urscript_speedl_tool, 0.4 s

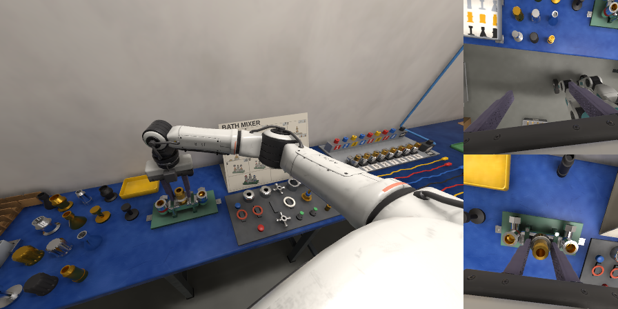R -187 475 336, 0 100 0, 96 0 27, 46. L -436 264 -48, 0 100 0, 87 0 50, 128. Base. Head -30 40. Camera 576, 0 64 77, 100 0 0

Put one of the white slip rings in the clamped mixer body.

speedl(in_tool([0.000, 0.001, 0.024, 0.00, 0.00, 0.00]), a=5) # right
rq_move(170) # right
speedl(in_tool([0.000, 0.000, 0.000, 0.00, 0.00, 0.00]), a=5) # left
rq_move(0) # left
set_base([0.000, 0.000, 0.000])
set_head([0.00, 0.00])
